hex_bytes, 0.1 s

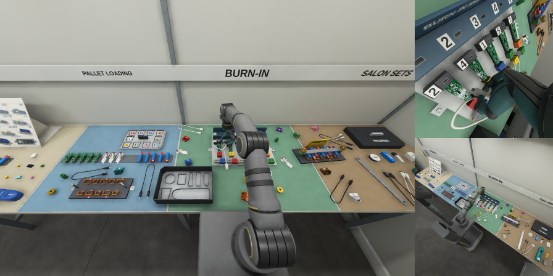R 96 634 511, -52 79 -32, 85 47 -24, 3, tips 15 28 90, 15 49 92, 6 37 53. Base. Head 0 48. Camera 698, 0 74 67, 100 0 0

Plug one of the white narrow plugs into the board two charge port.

7F77EE7E382678B736FFF800800800800800800800800800800800800800800
